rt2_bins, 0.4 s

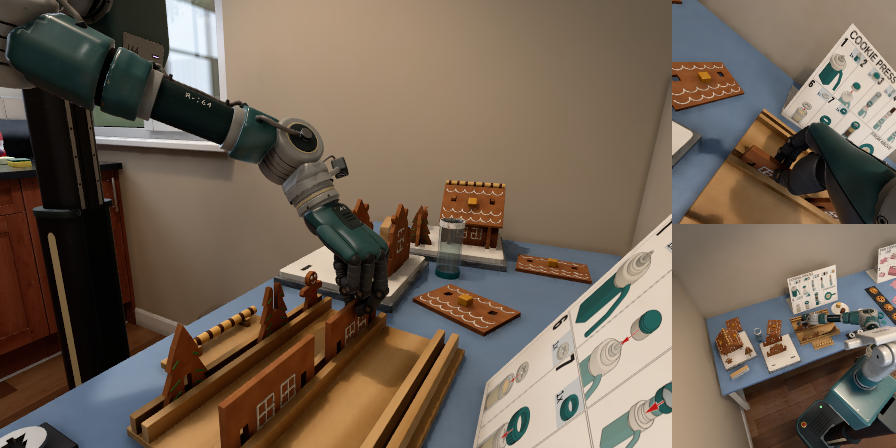R 594 -307 77, -1 0 -100, 91 -41 -1, 4, tips 15 38 125, 24 56 126, 6 56 126, -10 40 65, -22 39 59. Base. Camera 622 -772 308, -12 96 -25, 99 13 2

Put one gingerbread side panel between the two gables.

0 128 129 141 128 128 128 255 129 131 126 127 125 127 127 125 127 128 128 126 128 128 126 128 128 128
